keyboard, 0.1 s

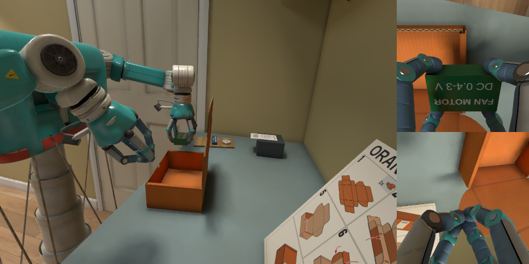R -100 172 374, 50 79 36, 54 -61 58, 0, tips 0 -5 122, 9 0 123, 0 6 124, -9 0 124. L -52 242 688, -1 100 0, -62 -1 78, 63, tips 0 39 123, 38 0 123, 0 -38 123, -38 0 123. Base. Camera 373, 1 30 95, 100 -2 0

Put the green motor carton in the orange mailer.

L> a1 s24 x15
